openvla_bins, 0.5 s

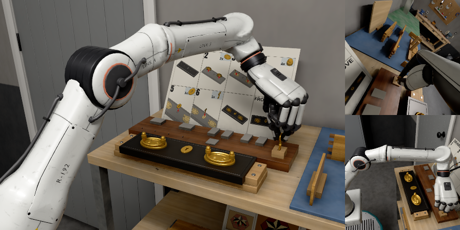R 286 52 898, 3 93 36, 80 20 -57, 0, tips 21 58 176, 23 75 178, 9 62 95, -14 58 85, -30 58 76. Base. Camera 471, -3 -93 -37

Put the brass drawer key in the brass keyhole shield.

122 101 117 128 128 128 0 128 129 128 128 128 128 128 129 125 127 130 124 128 129 126 128 128 128
